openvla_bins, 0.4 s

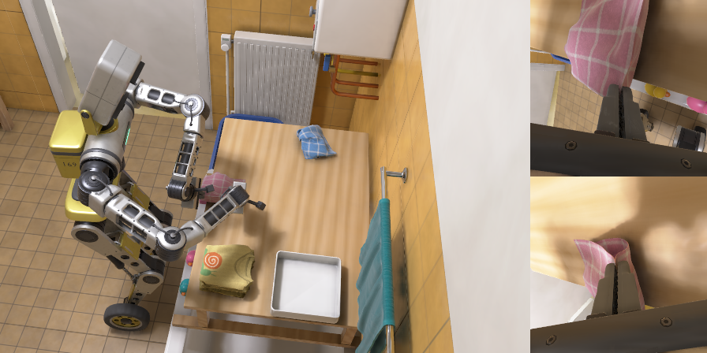R -98 83 1975, -4 8 100, -12 99 -8, 2. L -236 68 1979, 25 11 96, -11 99 -9, 2. Base. Camera 2484, 4 -62 -78

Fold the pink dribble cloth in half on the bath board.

124 160 129 130 129 127 0 125 159 130 130 128 128 2 128 128 128
